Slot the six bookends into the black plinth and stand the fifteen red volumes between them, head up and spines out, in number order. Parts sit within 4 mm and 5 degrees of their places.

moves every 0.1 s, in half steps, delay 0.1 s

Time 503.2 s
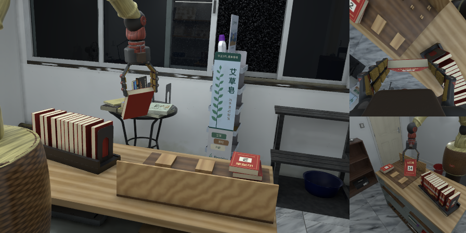C515 R463564574510599503416510447112e411437492

R386458529486480497500
R388458529486480497500
R386462531486480497500
R386464531486480497500
R386470529486480497500
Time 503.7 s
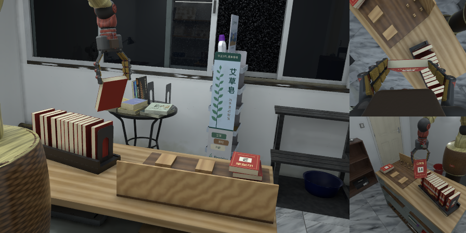C515 R435555581514599492426505433112e396436497

R386476529486482497500
R386484529486482497500
R386492531485480495500
R386496531485480495500
R386498529486480497500
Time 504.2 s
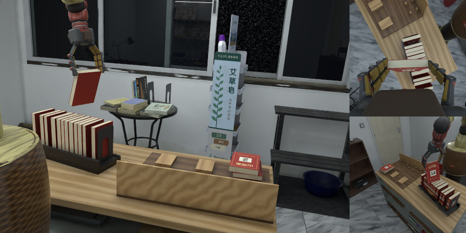C515 R409551589520597483437499422112e385439504

R390500529486480497500
R394502528488480497500
R404506525488484497500
R418506520490486499500
R437508514492490499500
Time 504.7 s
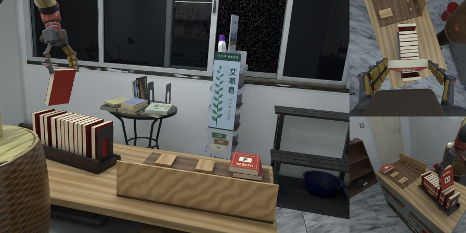C515 R379553597528592474452490413112e369451516

R455508510496492498500
R474506504498494500500
R488504501
hold
hold
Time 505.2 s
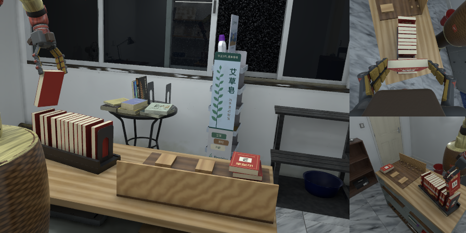C515 R370555600530591473457487411112e365455519

hold
hold
hold
R502496496
R504496496
R507496493
